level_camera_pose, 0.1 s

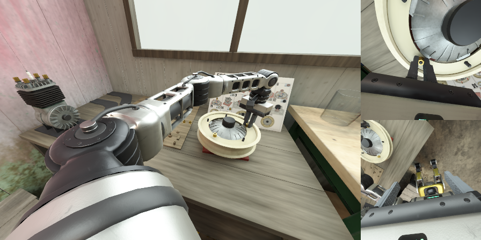R 246 -38 85, 0 100 0, 51 0 -86, 110. L 319 339 460, 0 100 0, -52 0 85, 13. Base. Head 60 35. Camera 450, 0 57 82, 100 0 0
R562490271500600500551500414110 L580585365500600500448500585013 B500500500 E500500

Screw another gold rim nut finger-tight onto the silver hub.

L580585365500600500448500585023 E499500
